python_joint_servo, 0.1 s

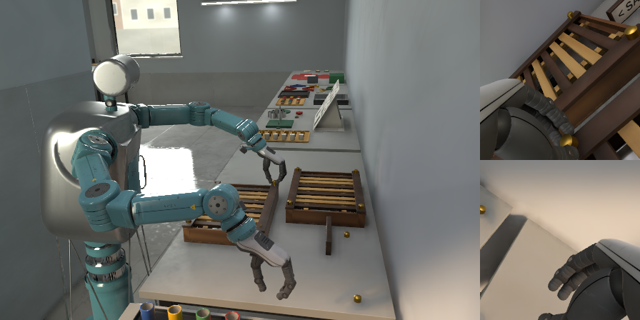R joints 74 73 -52 65 66 -63 20, 557 -642 133, 0 1 -100, 87 -49 0, 28, tips 15 25 124, 24 68 125, 6 68 125. L joints 97 25 -94 78 61 -56 47, 660 99 83, 0 0 -100, -97 26 0, 10, tips 15 -34 124, 24 -60 125, 6 -58 125. Torso joints 232. Base. Camera 468 -1385 686, 4 94 -33, 100 -5 -4
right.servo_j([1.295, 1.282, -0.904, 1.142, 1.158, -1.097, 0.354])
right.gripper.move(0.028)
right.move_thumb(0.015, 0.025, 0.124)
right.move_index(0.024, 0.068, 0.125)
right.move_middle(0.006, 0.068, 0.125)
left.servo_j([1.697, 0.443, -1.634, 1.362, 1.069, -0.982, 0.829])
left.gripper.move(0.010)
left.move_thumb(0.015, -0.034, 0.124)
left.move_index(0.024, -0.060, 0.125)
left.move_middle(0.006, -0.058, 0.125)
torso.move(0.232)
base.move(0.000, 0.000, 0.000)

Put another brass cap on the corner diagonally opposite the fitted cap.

right.gripper.move(0.029)
right.move_index(0.024, 0.069, 0.125)
left.servo_j([1.689, 0.442, -1.635, 1.359, 1.063, -0.977, 0.830])
left.gripper.move(0.000)
left.move_thumb(0.016, -0.045, 0.121)
left.move_index(0.023, -0.054, 0.123)
left.move_middle(0.006, -0.054, 0.124)
